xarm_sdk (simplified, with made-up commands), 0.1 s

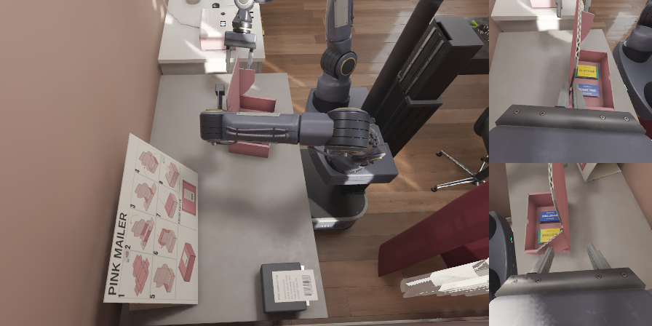R 468 -119 182, 12 59 -80, 98 -19 1, 66. L 505 108 182, -15 -71 -69, -98 20 0, 6. Base. Camera 484 699 878, -3 -51 -86, -100 4 1
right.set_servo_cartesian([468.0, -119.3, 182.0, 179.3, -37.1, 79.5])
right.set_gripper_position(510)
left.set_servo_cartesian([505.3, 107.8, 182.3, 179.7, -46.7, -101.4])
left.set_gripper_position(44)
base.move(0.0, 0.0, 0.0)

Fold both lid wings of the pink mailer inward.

right.set_servo_cartesian([467.4, -92.6, 182.5, 179.6, -43.4, 79.8])
right.set_gripper_position(514)
left.set_servo_cartesian([507.2, 107.6, 182.3, 180.1, -46.6, -100.2])
left.set_gripper_position(2)
base.move(-0.2, 0.1, 0.0)
